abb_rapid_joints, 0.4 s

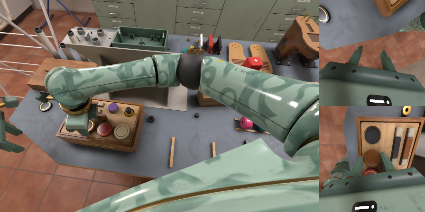R joints 72 -4 -86 83 93 -97 39, 405 134 100, 5 19 -98, 97 -25 0, 50. L joints 103 64 -119 110 108 -79 -11, 421 339 108, -2 0 -100, -98 -18 2, 53. Torso joints 350. Base. Head -20 59. Camera 125 -23 571, 48 -18 -86, -34 -94 0
T_ROB_R: MoveAbsJ [71.9,-3.8,-85.5,82.6,92.8,-97.4,39.0], vmax, fine, tool0;
T_ROB_R: g_MoveTo 49.9;
T_ROB_L: MoveAbsJ [102.5,63.7,-119.5,109.7,107.7,-79.5,-11.0], vmax, fine, tool0;
T_ROB_L: g_MoveTo 53.0;
Set_torso [350.2];
Set_base [0.0,0.0,0.0];
Set_head [-20.1,59.0];

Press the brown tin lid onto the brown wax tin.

T_ROB_R: MoveAbsJ [70.9,-3.9,-85.9,81.8,91.5,-96.4,38.1], vmax, fine, tool0;
T_ROB_R: g_MoveTo 39.0;
T_ROB_L: MoveAbsJ [102.5,63.6,-119.4,109.5,107.7,-79.4,-11.1], vmax, fine, tool0;
Set_head [-20.0,59.0];
